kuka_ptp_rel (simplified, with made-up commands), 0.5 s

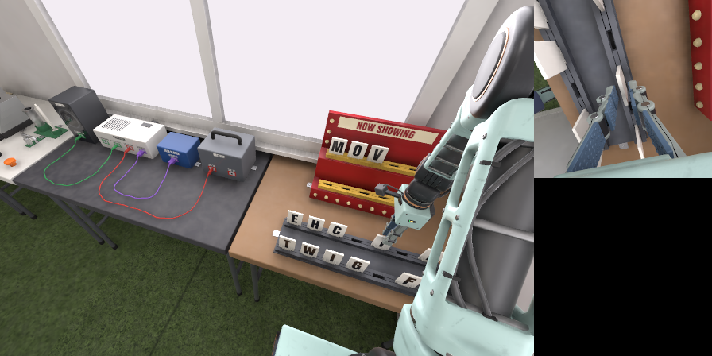R joints -1 35 -13 116 15 30 -113, 458 -74 97, 0 0 -100, 100 0 0, 20. Torso joints 355. Base. Camera -5 161 750, 64 22 -74, 32 -95 0

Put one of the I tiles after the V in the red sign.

PTP_REL {A1 0.39, A2 1.15, A3 0.55, A4 -0.07, A5 0.30, A6 -1.11, A7 -0.20}
